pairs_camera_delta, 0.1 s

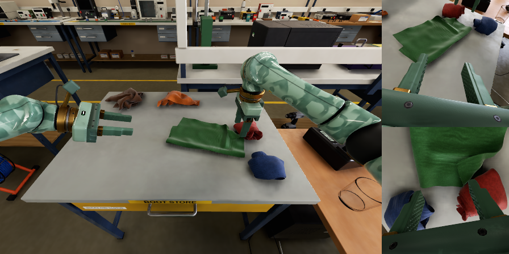R 182 -2 533, 0 73 68, 0 -68 73, 65. L -187 -7 431, 85 9 52, 34 65 -68, 50. Base. Head 0 43. Camera 1270, 0 -73 -68

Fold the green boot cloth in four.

R: position x=+0 y=+0 z=+0 | L: position x=+0 y=+0 z=+0 | base forward=+5 left=+0 turn_left=+0.0
